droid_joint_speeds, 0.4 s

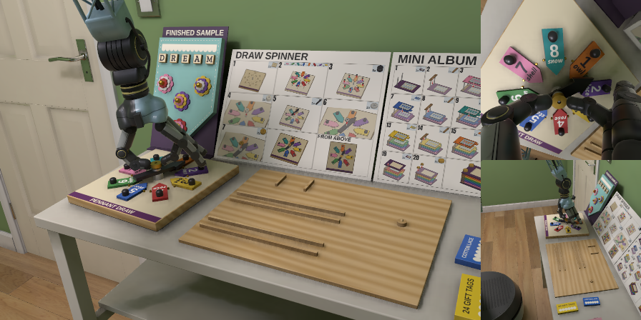R joints -5 53 -4 105 -8 19 74, 714 -7 58, 6 -9 -99, 43 -90 11, 23, tips 0 -26 158, 30 107 171, 0 19 159, -30 105 171. Torso joints 637. Camera -135 -589 495, 84 36 -40, 36 -93 -8

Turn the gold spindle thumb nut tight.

[-0.28, 0.09, -0.38, -0.16, 0.81, 0.36, 1.43, 0.95, 0.000, 0.004, 0.000, 0.000, 0.000, 0.000, 0.000, -0.001, 0.002, 0.000, 0.000, 0.000, 0.000]
